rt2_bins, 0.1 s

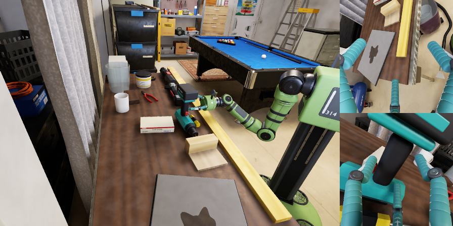R 237 -633 108, 76 -65 2, -34 -37 86, 70. L 495 35 280, -19 -85 -49, -92 33 -22, 102. Camera 1042 -301 581, -75 -41 -52, -51 86 5

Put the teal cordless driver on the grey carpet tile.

0 133 124 128 128 128 128 80 128 128 128 128 128 128 0
